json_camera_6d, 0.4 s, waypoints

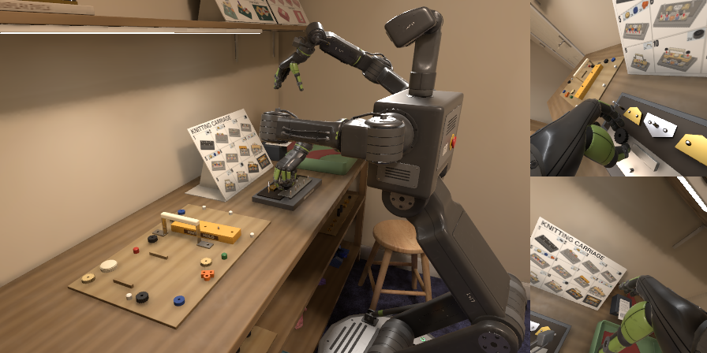R 93 -355 1406, 1 93 37, -80 -21 56, 96, tips 15 -12 123, 21 106 124, 4 106 125, -13 107 122, -28 104 102. L 77 32 1325, 2 93 37, 86 -20 47, 29, tips 15 -24 124, 24 -69 125, 6 -69 125, -10 -40 66, -21 -39 59. Base. Camera 574, -1 -93 -37
{"right": {"position": [0.093, -0.355, 1.406], "rotation": [-0.595, 0.303, -0.745, -0.804, -0.207, 0.558], "gripper": 0.096, "thumb": [0.015, -0.012, 0.123], "index": [0.021, 0.106, 0.124], "middle": [0.004, 0.106, 0.125], "ring": [-0.013, 0.107, 0.122], "little": [-0.028, 0.104, 0.102]}, "left": {"position": [0.077, 0.032, 1.325], "rotation": [-0.508, -0.308, 0.805, 0.861, -0.201, 0.466], "gripper": 0.029, "thumb": [0.015, -0.024, 0.124], "index": [0.024, -0.069, 0.125], "middle": [0.006, -0.069, 0.125], "ring": [-0.010, -0.040, 0.066], "little": [-0.021, -0.039, 0.059]}, "base": [0.000, 0.000, 0.000]}

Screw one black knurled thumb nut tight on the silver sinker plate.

{"right": {"position": [0.092, -0.355, 1.406], "rotation": [-0.594, 0.305, -0.744, -0.804, -0.208, 0.557], "gripper": 0.096, "thumb": [0.015, -0.012, 0.123], "index": [0.021, 0.106, 0.124], "middle": [0.004, 0.106, 0.125], "ring": [-0.013, 0.107, 0.122], "little": [-0.028, 0.104, 0.102]}, "left": {"position": [0.077, 0.034, 1.325], "rotation": [-0.397, -0.329, 0.857, 0.918, -0.161, 0.363], "gripper": 0.022, "thumb": [0.015, -0.028, 0.124], "index": [0.024, -0.066, 0.125], "middle": [0.006, -0.064, 0.125], "ring": [-0.010, -0.040, 0.065], "little": [-0.021, -0.039, 0.059]}, "base": [0.000, 0.001, 0.001]}
